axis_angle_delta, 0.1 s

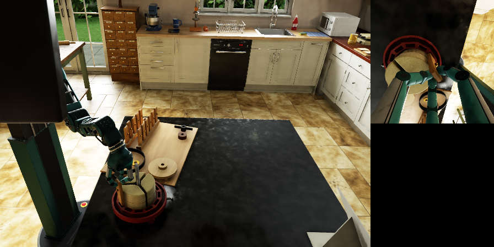R 557 -307 193, -10 -4 -99, -98 20 9, 5, tips 0 -6 146, 16 9 153, -7 4 147. Base. Camera 977 -1010 952, -19 83 -53, 97 24 2

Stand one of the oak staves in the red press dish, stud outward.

position: -0.1 -0.1 -0.2; rotation: -0.50 -0.87 0.00 0.5; gripper: 1.9; thumb: 0.0 1.5 -1.0; index: -3.8 -2.2 -3.1; middle: 2.3 -1.4 -2.0
base: 0.0 0.0 0.0
